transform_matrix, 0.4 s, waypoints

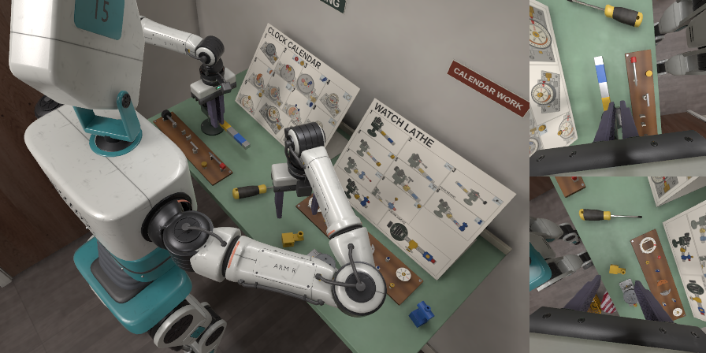R 334 -270 160, 0 0 -100, 78 -62 0, 78. L 437 150 108, -1 0 -100, -99 11 1, 12. Base. Camera -119 -585 1003, 44 42 -79, 70 -72 1
right matrix: 0.621 0.784 -0.001 0.334 0.784 -0.621 -0.002 -0.270 -0.003 0.001 -1.000 0.160; gripper: 0.078
left matrix: -0.107 -0.994 -0.006 0.437 -0.994 0.107 0.004 0.150 -0.003 0.006 -1.000 0.108; gripper: 0.012
base: 0.000 0.000 0.000

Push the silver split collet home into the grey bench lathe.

right matrix: 0.621 0.784 -0.002 0.334 0.784 -0.621 -0.001 -0.270 -0.002 0.000 -1.000 0.160
left matrix: -0.107 -0.994 0.001 0.463 -0.994 0.107 0.002 0.135 -0.002 0.000 -1.000 0.125; gripper: 0.000
